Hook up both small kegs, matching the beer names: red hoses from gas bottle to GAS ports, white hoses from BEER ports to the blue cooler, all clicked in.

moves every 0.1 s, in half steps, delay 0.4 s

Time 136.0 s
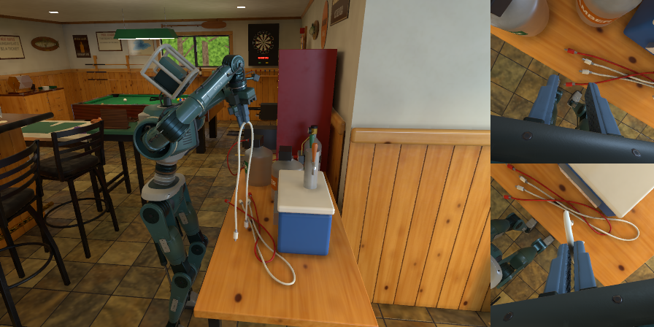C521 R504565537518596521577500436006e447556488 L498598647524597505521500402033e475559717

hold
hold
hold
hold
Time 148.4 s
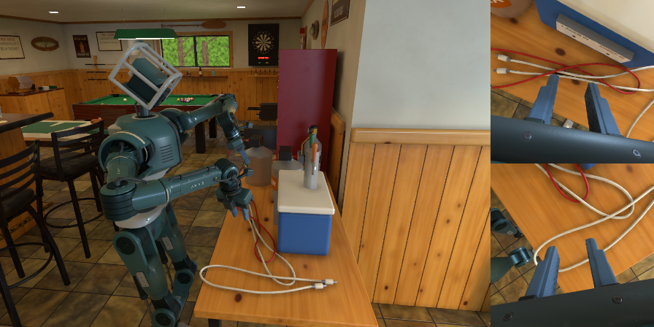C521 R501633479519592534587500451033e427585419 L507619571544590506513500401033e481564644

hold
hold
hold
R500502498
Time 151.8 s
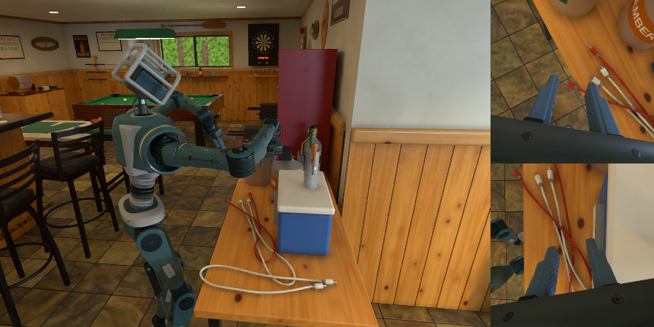C521 R527623567496591540599500510033e501582476 L470622639534588533570500428033e407565680

R520540497 L574584445500456500500
R520540497 L572582447501456498500
R516536499 L564584448501454498500e596554415
R516536499500502500500 L560590450500454500500e582556411
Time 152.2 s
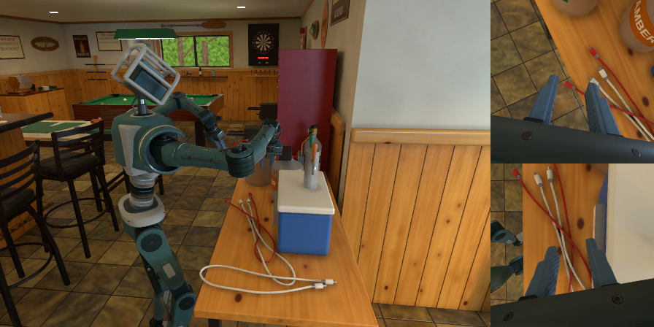C521 R527624567496591540599499511033e501583476 L474626636531588536576500434033e411566679

R518536499 L554598455498452499500
R517538498 L546606462496452499500
R516534499 L530612473494452498500
R516536499 L517620480493452500500
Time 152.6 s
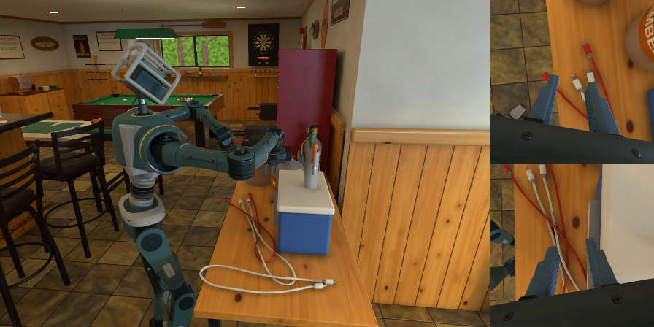C521 R531632567496592540599500511033e501585477 L487642627519588544591501459033e434576662

R516536499 L510624487491452498500e512582441
R516536499 L507618490491456498500
R510524500 L504574495494474498500
L501530498497490498500
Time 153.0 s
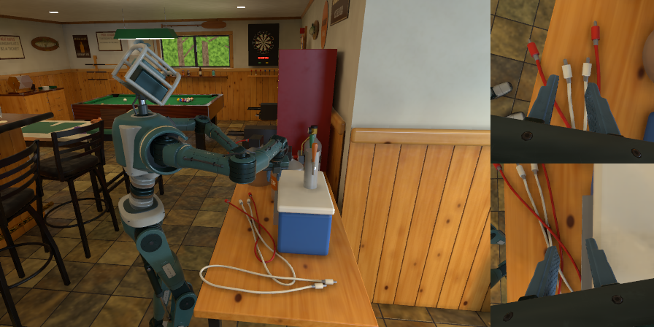C521 R534640566496591540600500510033e501589478 L497664618503589546600500493033e445592645

R508524499499502502500 L505506504
L503504502500500500500
hold
L504508505
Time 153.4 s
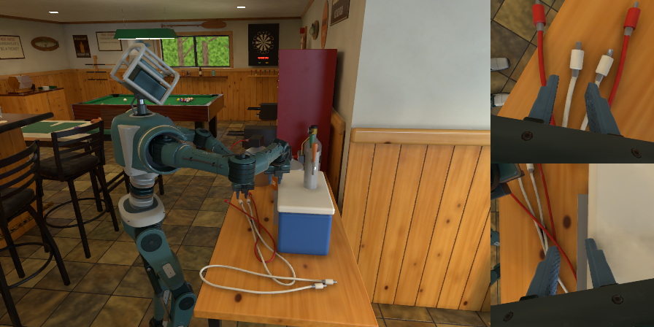C521 R536643566497591541599499510031e502590478 L498686616491591540598501522033e447607634

L501538526499494502500
L497568548499488502500
L495566546499488502500
L497546530500492500500
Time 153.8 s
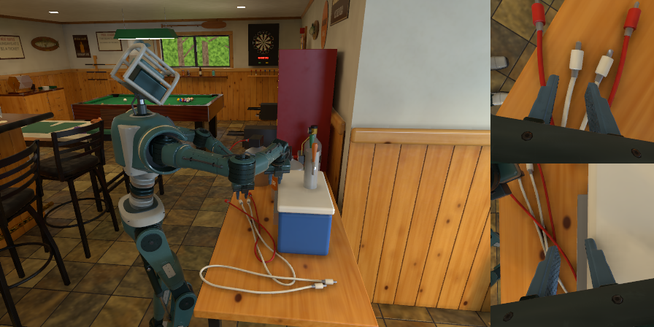C521 R536643566497591542600499510031e502590478 L498686616491591540597500522033e446608634

L501526518
L503516510500498500500
L502510507
L502510507502498501468
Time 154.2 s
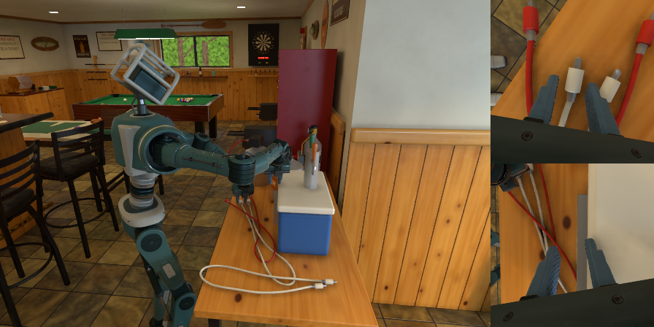C521 R536643566497591542600499510031e502590478 L496697624488591539596500529033e444614634

hold
hold
hold
hold
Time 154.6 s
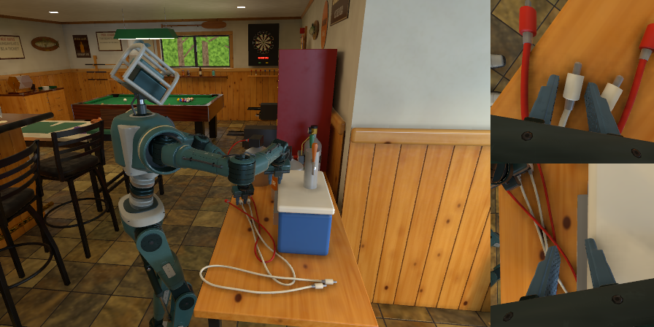C521 R536643566497591542600499510031e502590478 L496699625488592538595500530033e444615634

hold
L500504503
L501482498
L503454490499498502500e506468519
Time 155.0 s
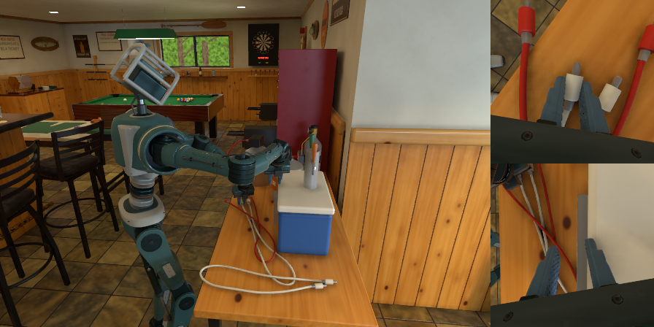C521 R536643566497591542600499510031e502590478 L497699625488591539595500531018e444615633

L495430476496494499500e505454534
L479424464493492500500e500452543
L458424463491490498500e492454554
L441428468493490500500
L424448495499502502500
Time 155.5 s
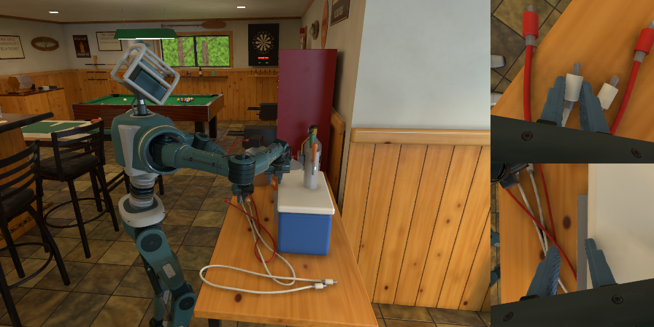C521 R536643566497591542600499510031e502590478 L496694625487591539595500532018e444613636

L409474524506516505500
L404494548511524506500
R505528504496500502500 L412502551512524507500e461482558
R480544527484500501500e514502531 L445504534508516506500
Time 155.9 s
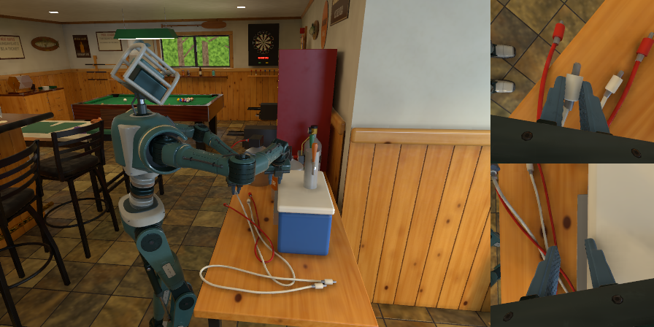C521 R536643566497591542600499510031e502590478 L488678617487593533593499537018e443603647

R453566560477500500500e526504562 L482502514
R433590590481498506500
R509504504500500500500 B500500500
hold
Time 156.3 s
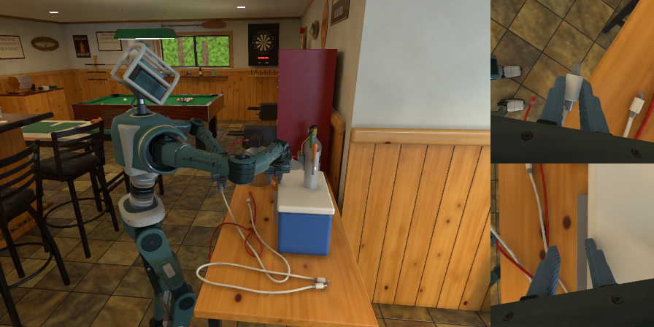C521 R536643566497591542600499510031e502590478 L470675623490591540597499525018e434599661

R510504503500500503500 L503498500
hold
R498506503
hold
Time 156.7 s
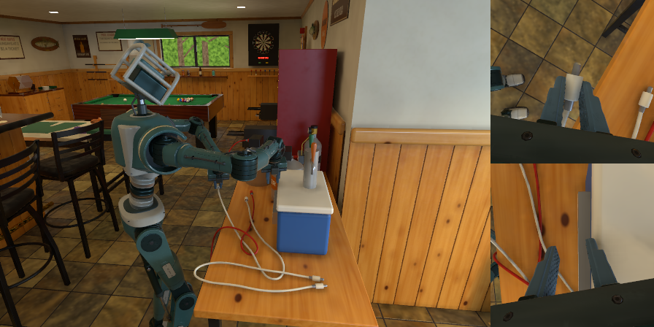C521 R534644569502594534600495507032e503588481 L465675626490590543598501521018e434598662

hold
hold
hold
hold
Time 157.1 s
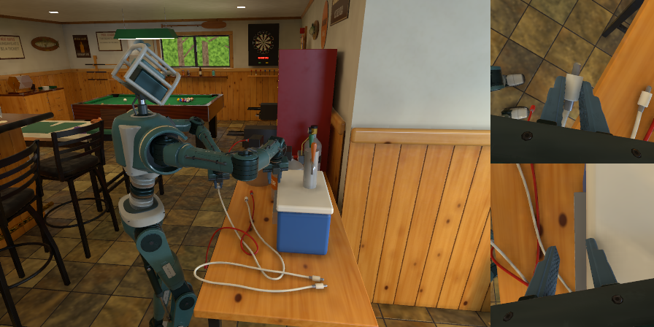C521 R536644569502594534600496507033e503588482 L466675626490590543598501521018e434598662

hold
hold
hold
hold
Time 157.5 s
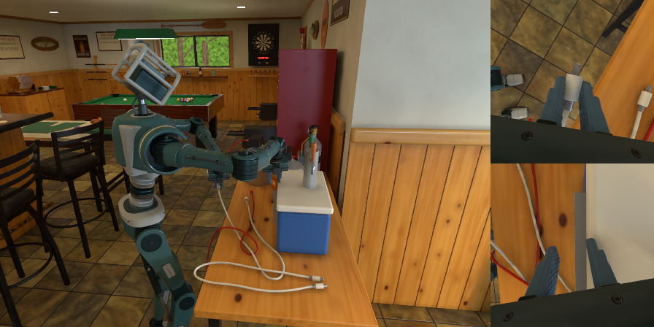C521 R536644569501594534600496507033e503588482 L466675626490590543598501521018e434598662

hold
hold
hold
hold
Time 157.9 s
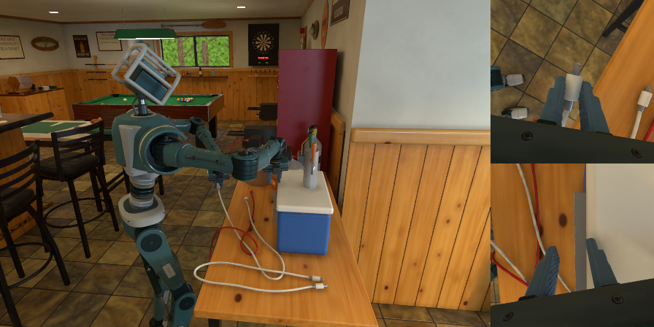C521 R536644569501594534600496507033e503588482 L466675626490590543598501521018e434598662

hold
hold
hold
hold
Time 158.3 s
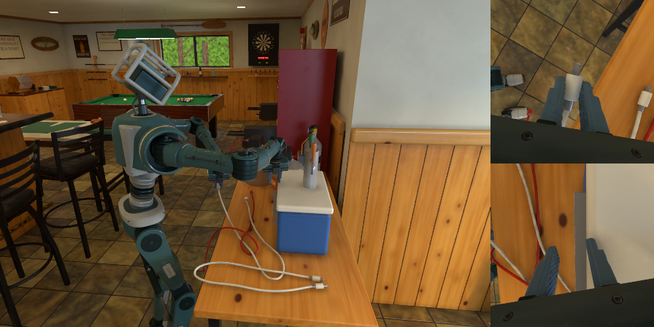C521 R536644569502594534600496507033e503588482 L466675626490590543598501521018e434598662

hold
hold
hold
hold
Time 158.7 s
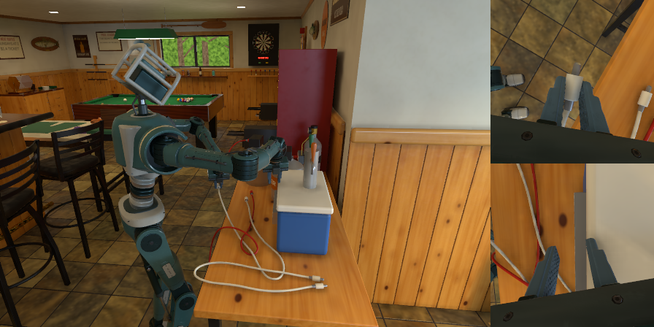C521 R536644569502594534600496507033e503588482 L466675626490590543598501521018e434598662

hold
hold
hold
hold
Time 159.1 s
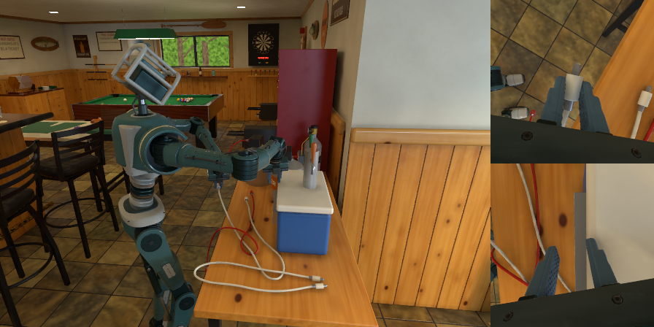C521 R536644569502594534600496507033e503588482 L466675626490590543598501521018e434598662

hold
hold
hold
hold
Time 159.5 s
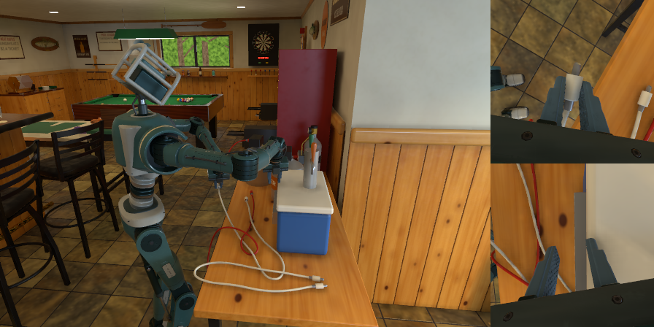C521 R536644569502594534600496507033e503588482 L466675626490590543598501521018e434598662

hold
hold
hold
hold
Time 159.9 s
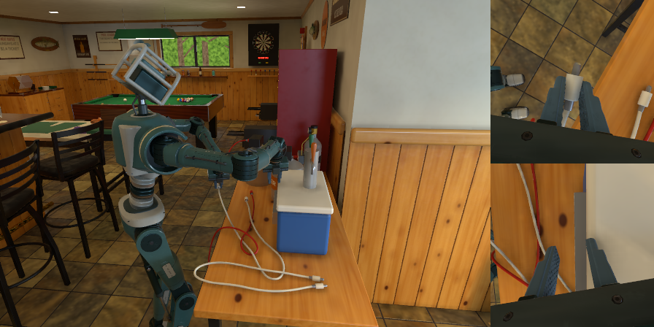C521 R536644569502594534600496507033e503588482 L466675626490590543598501521018e434598662

hold
hold
hold
hold
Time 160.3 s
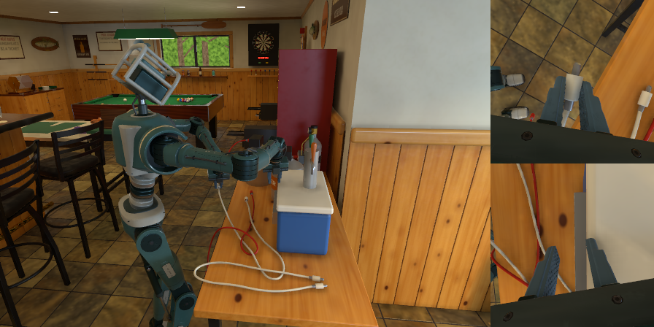C521 R536644569502594534600496507033e503588482 L466675626490590543598501521018e434598662

R464490505
R430480510
R414492518494500501500
R417522528489498502500
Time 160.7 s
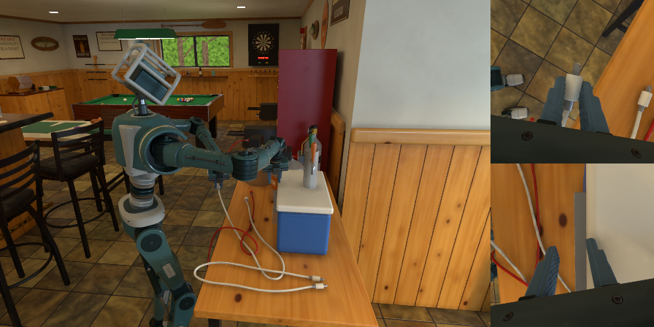C521 R536644569502594534600496507033e503588482 L466675626490590543598501521018e434598662

R440554553489498502500
R467572575493500502500e526522579
R479580584498502503500e523526587
R481578586502502504500
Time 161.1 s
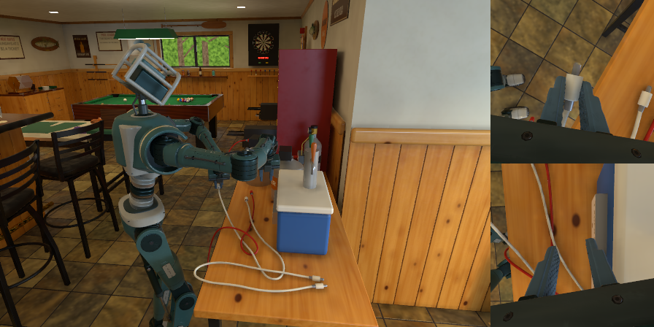C521 R527641570501594534600496507033e503588481 L466675626490590543598501521018e434598662

R481578586505502504500
R480578587506504502500
R480578587509504502500
R480578587512504501500
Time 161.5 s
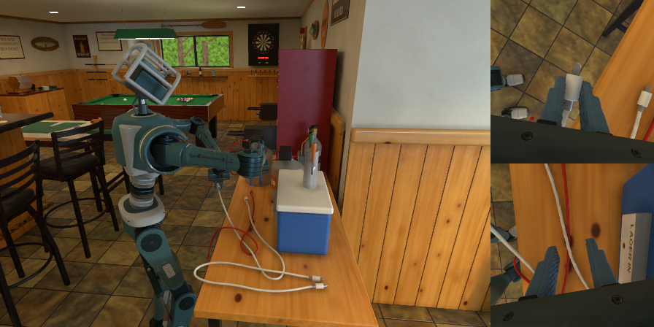C521 R515655585499596528600498507033e508592496 L466675626490590543598501521018e434598662

R481578588517506500500
R482572584517506500500e477550560
R489546552513504500500e484530538
R498516519
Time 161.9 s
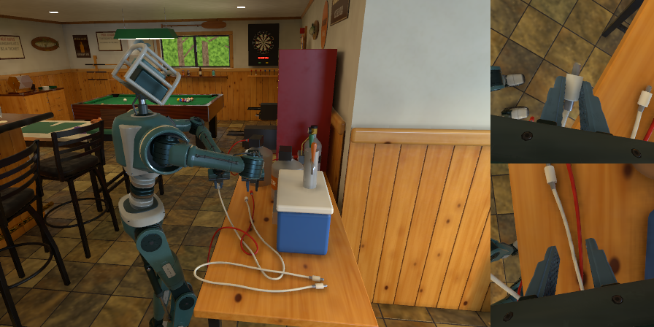C521 R511672603498595531600500505033e508602513 L466675626490590543598501521018e434598662

hold
hold
hold
R500500500
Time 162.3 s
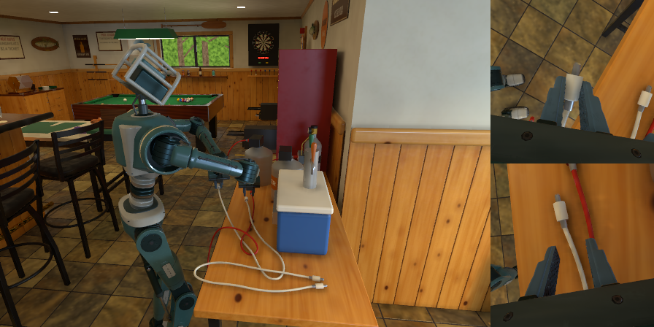C521 R507686619498592540600501503033e504612526 L466675626490590543598501521018e434598662

R498508509 L494496501
R492526524500496500500 L482492501
R488540536 L472488504
R487544540498496499500 L471488506
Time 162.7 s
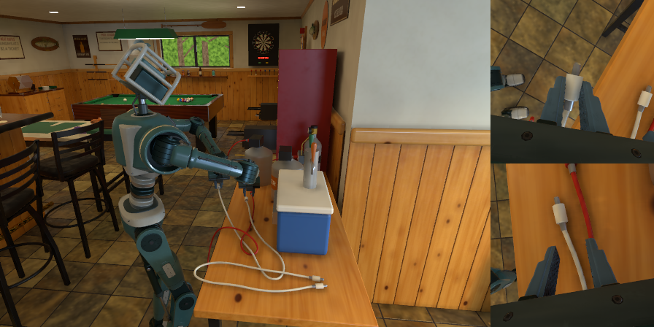C521 R507686619499591541600500502033e504612525 L466675626490590543598501521018e434598662

R490538537498496499500 L478490503
R490534533500496500500
R494528525 L497498500
R495520516500498500500
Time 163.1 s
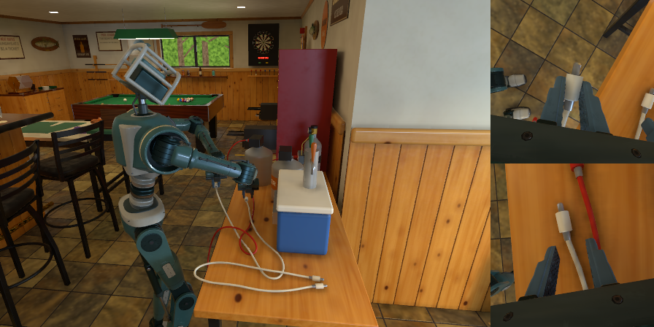C521 R505692625498591541600501504033e502615531 L462673627491590542598501521018e432597664

R497508510
R499502504
R500502500501500498467 L508498513500506500500
L518492536501514498500
